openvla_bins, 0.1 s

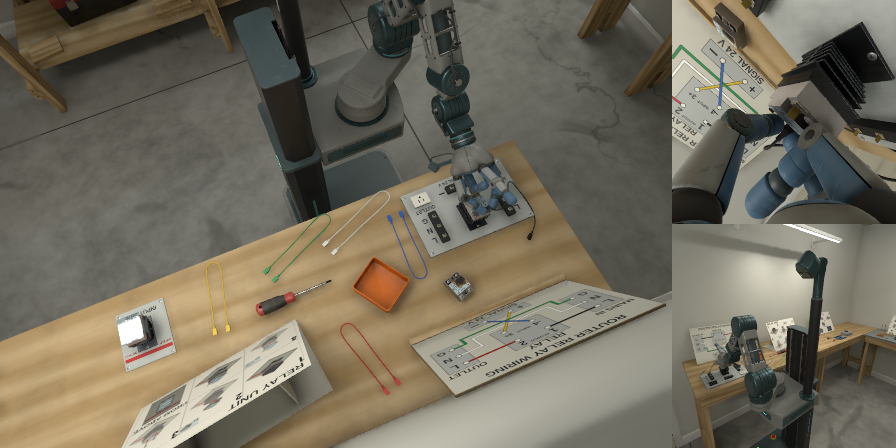R 373 -45 1116, 38 92 12, 91 -39 11, 6, tips 0 -13 159, -24 0 96, 0 12 157, -126 0 136. Base. Camera 1996, -7 -38 -92

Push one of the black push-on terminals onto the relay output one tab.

128 128 128 128 128 128 0 128 129 127 128 128 128 128 130 129 128 128 128 128 128 128
